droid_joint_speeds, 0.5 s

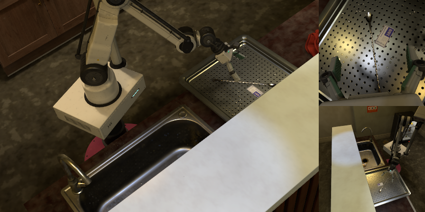R joints -37 25 142 -15 55 -156, 605 376 338, 58 19 -79, 31 -95 0, 126. Torso joints 264. Camera 1257 -974 1941, -43 47 -77, 84 53 -14

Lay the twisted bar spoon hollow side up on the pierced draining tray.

[-0.03, -0.28, -0.23, -0.02, 0.01, 0.04, 0.00, 0.000]
